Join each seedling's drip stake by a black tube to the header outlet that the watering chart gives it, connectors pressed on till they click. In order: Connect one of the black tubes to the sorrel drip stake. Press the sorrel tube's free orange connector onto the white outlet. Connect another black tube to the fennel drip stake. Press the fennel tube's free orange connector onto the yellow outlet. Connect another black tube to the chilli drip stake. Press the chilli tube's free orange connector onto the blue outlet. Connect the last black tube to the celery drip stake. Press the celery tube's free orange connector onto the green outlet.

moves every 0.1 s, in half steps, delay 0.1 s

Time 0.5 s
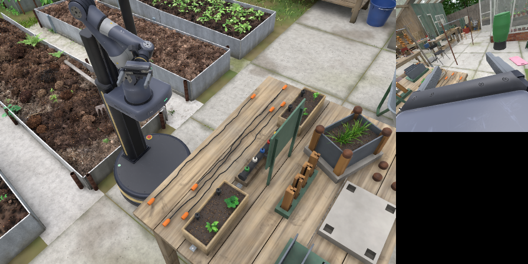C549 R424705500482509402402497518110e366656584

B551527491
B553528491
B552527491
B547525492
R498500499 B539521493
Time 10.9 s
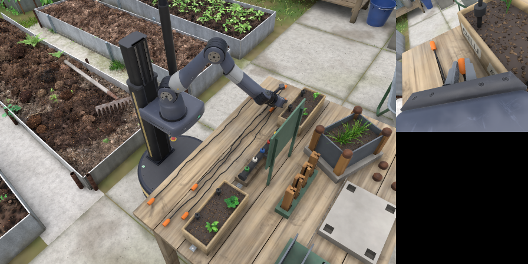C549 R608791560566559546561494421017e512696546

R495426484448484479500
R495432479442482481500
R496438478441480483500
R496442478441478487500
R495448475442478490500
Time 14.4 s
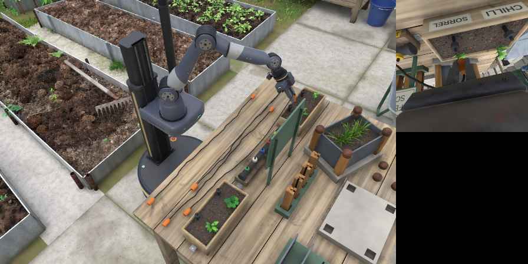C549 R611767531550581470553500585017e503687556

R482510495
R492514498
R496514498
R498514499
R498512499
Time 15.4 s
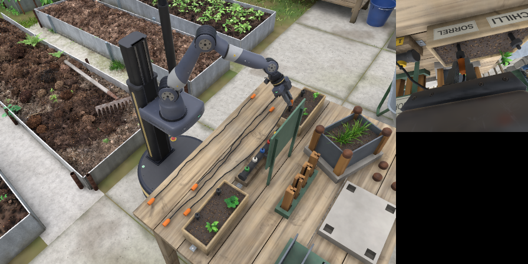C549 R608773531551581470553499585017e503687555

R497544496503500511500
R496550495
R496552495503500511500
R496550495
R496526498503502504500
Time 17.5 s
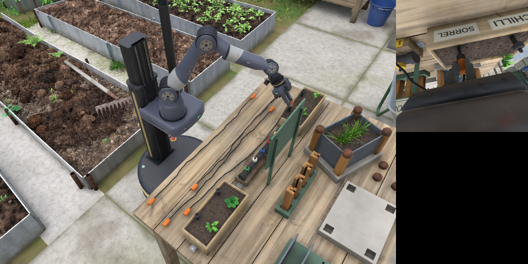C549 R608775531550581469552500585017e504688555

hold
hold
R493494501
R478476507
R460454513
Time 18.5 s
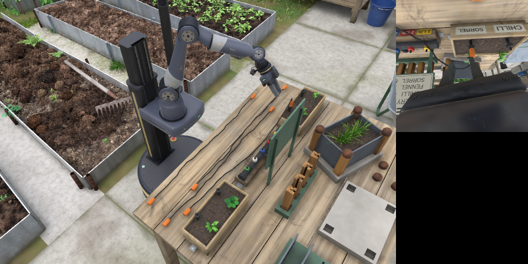C549 R588755532547579462544517588036e484677558

R394440444464480526500
R395450429465480529500
R398460419468482531500
R398470411469484533500
R401478408471484534500
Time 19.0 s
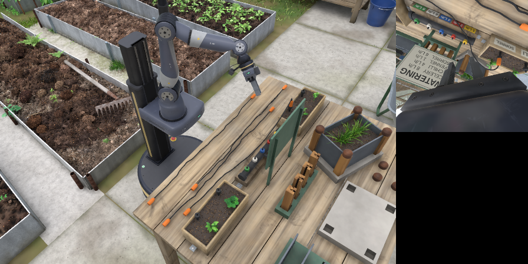C549 R560741515536575445518552583036e461672558

R406486404473486535500
R410494401477486535500
R411500397479486536500
R413506394480488539500
R416512393481490540500
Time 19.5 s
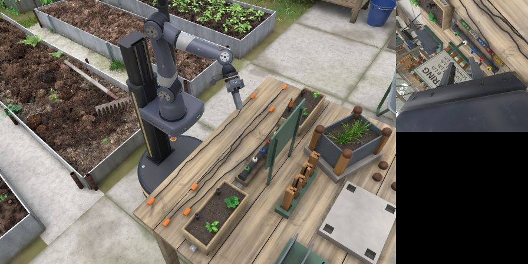C549 R535739489521571433486570570036e450671560

R417518391483490541500
R419524392488488541500
R422530394489488542500
R423534392491490543500
R427540394493490544500
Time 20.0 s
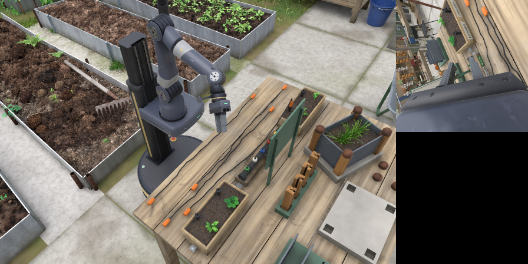C549 R511747458500567426450564558036e457671555

R430548396496490547500
R431554399497492548500
R434562402502492548500
R436568406504492549500
R441578410507492551500
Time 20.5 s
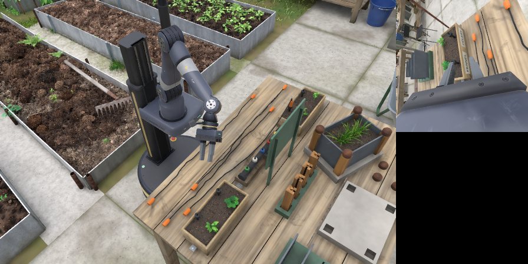C549 R495760434480563425424539552036e466675539

R446584418510492550500
R454590429510494541500
R460592438510496532500
R469580452505498521500
R477564466502498510500
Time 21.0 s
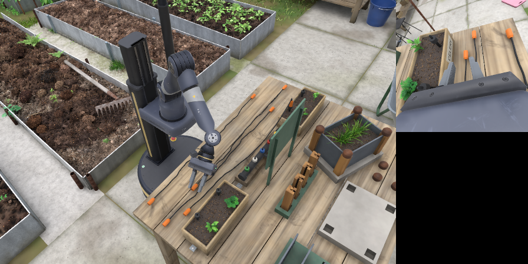C549 R482784413461558429413502550036e478691509

R484542478
R490524488
R496512495500500500500
hold
hold
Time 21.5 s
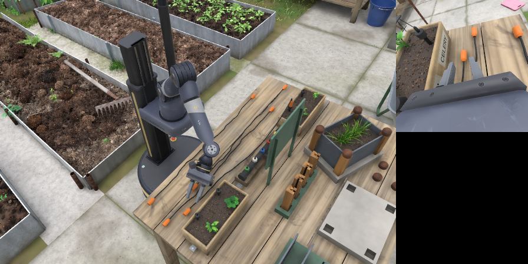C549 R480791410460558429413500549036e478696504

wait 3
R502498501
hold
R501500503
R499500502
hold
R496500498
R486508484500496500500
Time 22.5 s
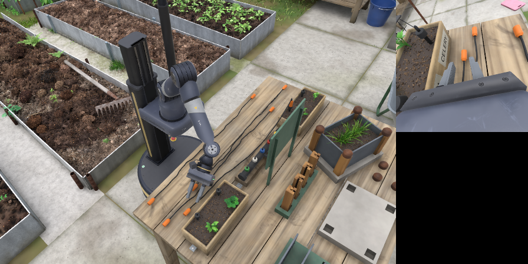C549 R480791410460558429413500549036e479696503

R476518467502494501500
R473528461502494501500
R476530465500494500500
R480530474
R486528484500498500500
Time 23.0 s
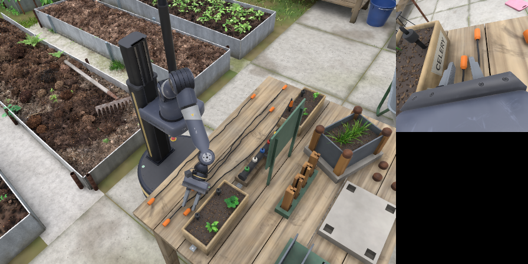C549 R474798401463558427411500545036e476702496

R496520495500498500500
R497514501
hold
R499510502
hold
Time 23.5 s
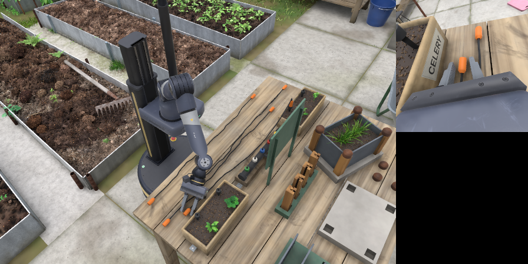C549 R473801399464558427410500544036e476703494

hold
R499510502503500499464
hold
hold
hold
hold
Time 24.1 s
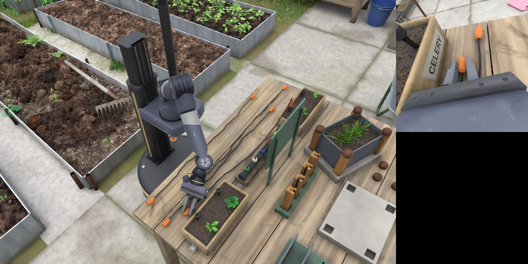C549 R473801399464558427410500544018e476703494

hold
R497504501
R498482504
R503454506499500497500
R515424515495500488500
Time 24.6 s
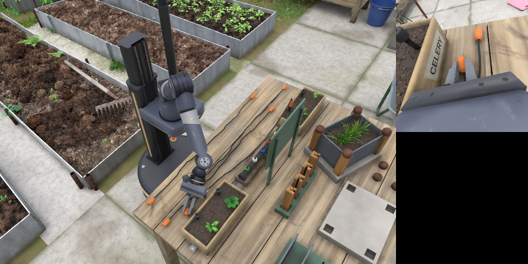C549 R473799400464558427410500544017e475703495

R526410523493502474500
R540410532492504455500
R553418541492504442500
R563426549495504436500
R571434555500506435500
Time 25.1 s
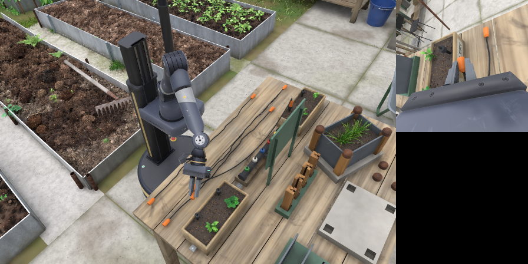C549 R484776408485563424418535545017e470687511

R578442563505508435500
R584450569511510436500
R591456572519510438500
R594464574524510440500
R599474579531512441500
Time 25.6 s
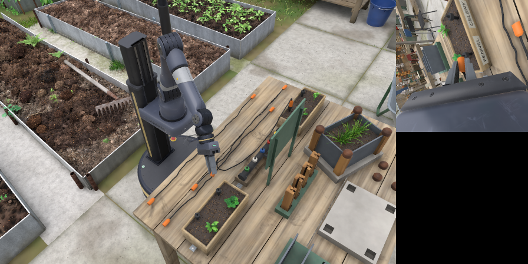C549 R509761428521569431461570559017e465676533

R597482578535514446500
R598490576540514449500
R595498572545514453500
R592506566549518458500
R587512559553520462500
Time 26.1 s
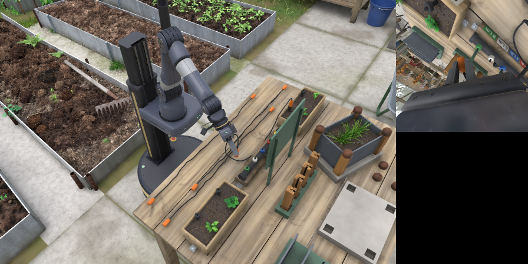C549 R532758445543575450499556583017e466675537

R580522546557520469500
R568532533556520475500
R551540520549518483500
R532540508541516490500
R515538501525510495500
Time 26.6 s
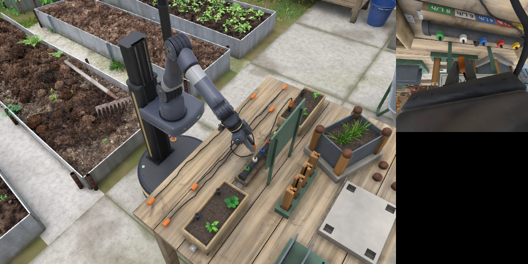C549 R551766455555581478525509596017e474679529

R506536501513504498500
R500526500
R497516501
R497508501
R499504502
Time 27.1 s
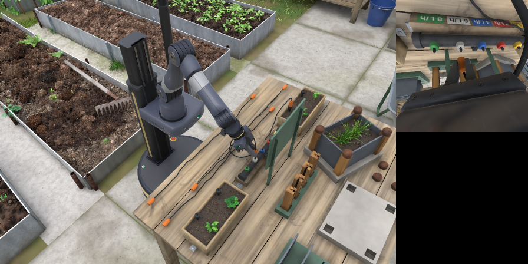C549 R552773455556582484528500596017e477683524

hold
hold
hold
R501508503
R504516505
R503518504
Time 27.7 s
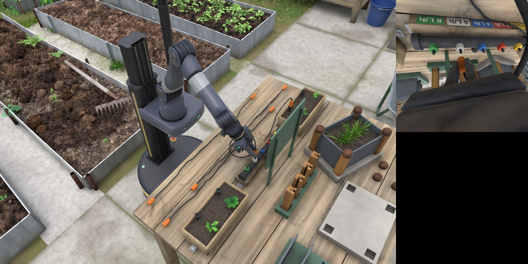C549 R553776455555582484528500596017e478683523

R499514502
R499514502
R499514502
R499514502
R499516502502500501500
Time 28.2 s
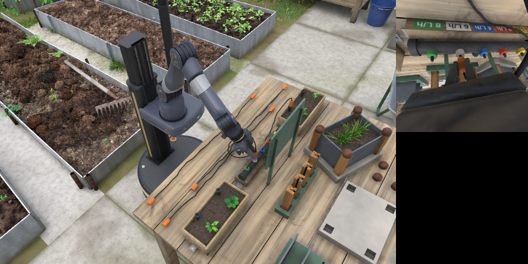C549 R553779455555582484528500596017e479684522

R498526504503500504500
R500534504503500506500
R499542506505500507500
R499548506507500508500
R498544508
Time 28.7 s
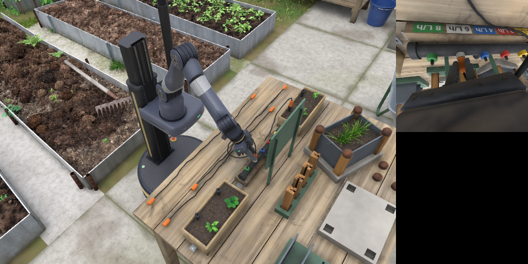C549 R553781455555582484529500596017e480685521

R498542508
R500526504502498505500
R499508502499498502500
R499500502500498500500
R499494502
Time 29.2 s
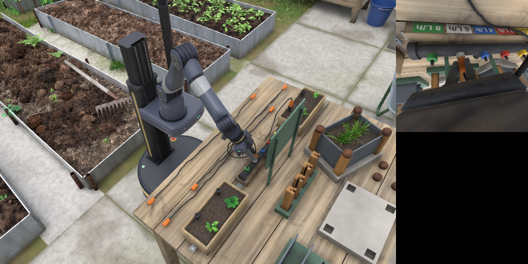C549 R553781455556582484529500596017e480685521

hold
hold
R499498502
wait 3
R499498502500500500500
hold
hold
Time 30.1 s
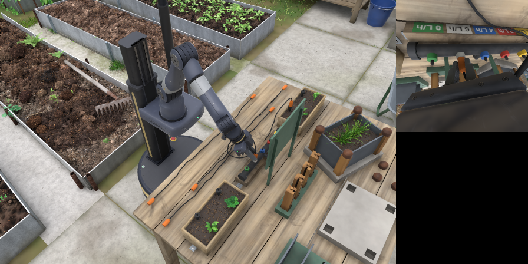C549 R553781455555582484528500596017e480685521

hold
R499498502500500500519
hold
hold
hold
R493496501
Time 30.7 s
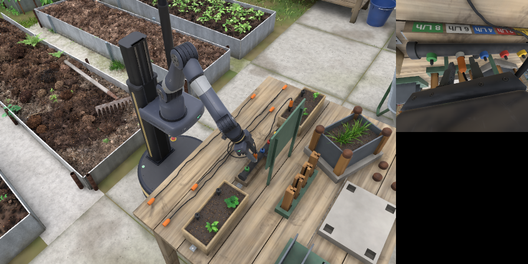C549 R553781455555582484528500596036e480685521

R479476505
R460452508498500499500
R437430508488496501500
R419418505478492504500
R404410497464490508500
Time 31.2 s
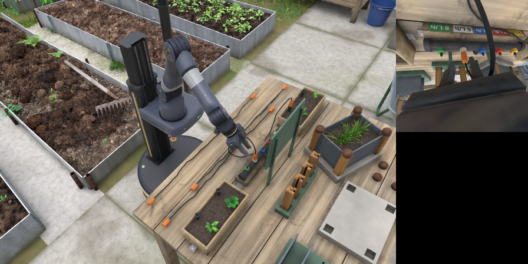C549 R540767457555581478525509596036e469677531

R397410489453488516500
R393416476449486525500
R393430462447486533500
R398448449447486540500
R404464441452488545500
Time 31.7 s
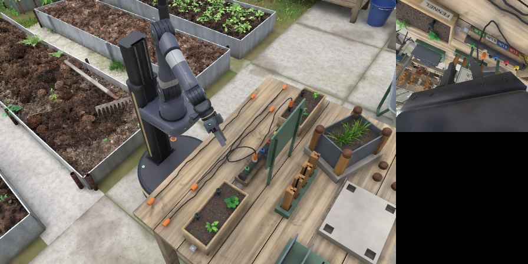C549 R515748451543576451508551586036e457672549

R412484436460490551500
R416500431464492556500
R424514429469494560500
R428526426477494562500
R432540426485496564500
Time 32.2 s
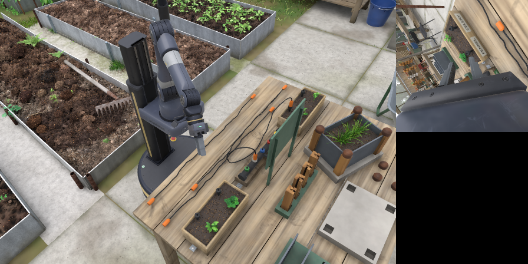C549 R492747433512569429468570563036e456672548

R432552426490498567500
R439560427496498568500
R443568432503498567500
R444580435510500566500
R447588438517502563500
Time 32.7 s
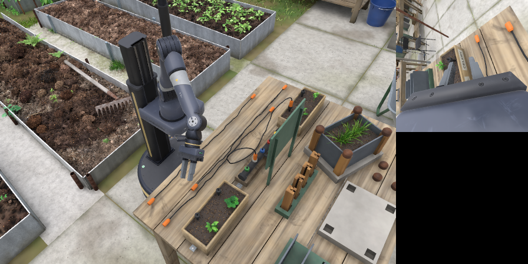C549 R475762414473563427430540560036e464678526

R448596444520502553500
R452598450518502543500
R462584460513502527500
R473566470507502513500
R481544481
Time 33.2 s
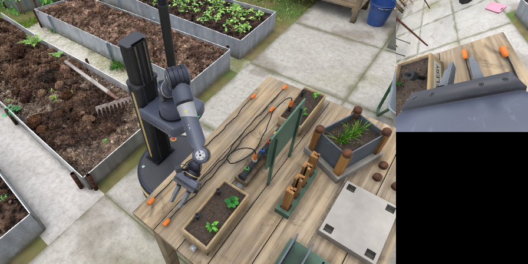C549 R462786400448558437423501564036e472696500

R488528489
hold
hold
hold
hold
R485508485
